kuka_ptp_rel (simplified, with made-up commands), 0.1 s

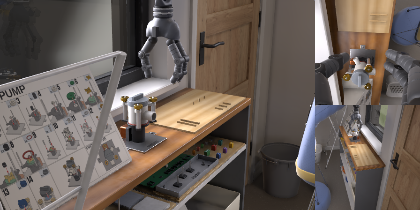R joints 127 13 -106 110 -69 31 7, 625 100 1057, -1 2 -100, -100 -3 1, 79, tips 0 -52 177, 15 50 178, -15 50 178. Torso joints 579. Camera -175 1274 1427, 54 -78 -32, -82 -57 0

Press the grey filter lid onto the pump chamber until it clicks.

PTP_REL {A1 0.95, A2 2.52, A3 -0.27, A4 1.76, A5 -0.47, A6 0.46, A7 -0.96}
GRIP(79.5)
